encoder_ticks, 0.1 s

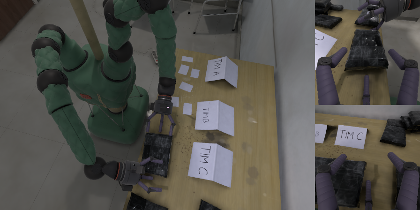R joints -39 80 8 39 60 47 47, 517 495 74, -16 89 -43, 78 38 51, 102. L joints 71 -15 40 127 109 58 37, 340 452 62, 92 7 -39, 26 -85 46, 102. Torso joints 10. Camera 587 511 825, -45 -12 -89, -25 97 0
1605,2955,2138,2496,2725,2588,2579,102,2858,1881,2500,3490,3283,2707,2469,102,10

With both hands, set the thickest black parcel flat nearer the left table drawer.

1604,2952,2144,2501,2725,2580,2575,102,2860,1893,2515,3482,3298,2723,2449,102,10
